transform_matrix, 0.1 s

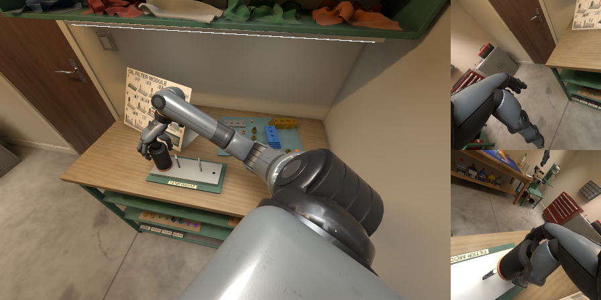R 590 -212 125, 0 0 -100, 32 95 0, 68, tips 17 5 123, 27 89 125, 6 90 125, -13 41 67. L 541 272 255, 0 0 -100, -100 0 0, 96, tips 17 13 122, 29 -106 123, 6 -107 125, -18 -107 121. Base. Head -48 48. Camera 103 -59 623, 45 -50 -74, -74 -67 0
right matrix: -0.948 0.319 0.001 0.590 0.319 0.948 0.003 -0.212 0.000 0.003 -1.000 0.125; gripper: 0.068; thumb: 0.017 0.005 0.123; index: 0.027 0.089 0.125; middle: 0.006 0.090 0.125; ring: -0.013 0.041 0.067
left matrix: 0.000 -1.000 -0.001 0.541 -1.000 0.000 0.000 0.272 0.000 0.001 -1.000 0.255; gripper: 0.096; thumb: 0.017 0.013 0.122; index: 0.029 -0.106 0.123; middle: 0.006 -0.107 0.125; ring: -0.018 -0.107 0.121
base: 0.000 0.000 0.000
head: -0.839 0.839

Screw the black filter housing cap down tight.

right matrix: -0.938 0.346 0.001 0.591 0.346 0.938 0.003 -0.212 0.000 0.003 -1.000 0.125; gripper: 0.059; thumb: 0.017 0.010 0.123; index: 0.026 0.084 0.125; middle: 0.006 0.085 0.125; ring: -0.013 0.041 0.066
left matrix: 0.000 -1.000 -0.001 0.542 -1.000 0.000 0.000 0.272 0.000 0.001 -1.000 0.254
